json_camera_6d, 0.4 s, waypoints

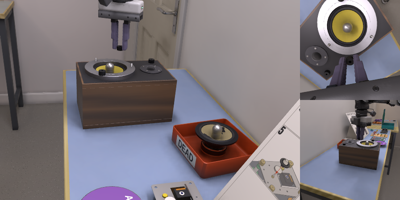R -83 -153 859, -7 89 45, -98 -15 14, 17. Base. Camera 433, 8 -89 -44
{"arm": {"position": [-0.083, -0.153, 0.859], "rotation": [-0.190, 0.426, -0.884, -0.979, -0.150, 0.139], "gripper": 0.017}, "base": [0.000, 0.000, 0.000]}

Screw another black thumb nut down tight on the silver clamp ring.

{"arm": {"position": [-0.131, -0.150, 0.842], "rotation": [0.493, 0.422, -0.761, -0.866, 0.160, -0.473], "gripper": 0.009}, "base": [0.000, 0.000, 0.000]}
